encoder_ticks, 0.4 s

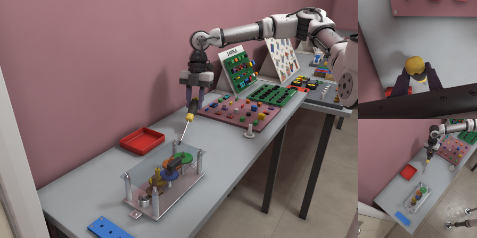R joints 40 105 -97 102 -67 76 -65, 714 125 885, -10 14 -98, -84 -54 1, 32. Torso joints 589. Base. Camera 12 692 1275, 73 -52 -44, -58 -82 1
2505,3244,943,3211,1287,2913,1312,32,589,0,0,2048

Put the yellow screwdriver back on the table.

2464,3242,837,3227,1161,2860,1361,29,591,0,0,2048
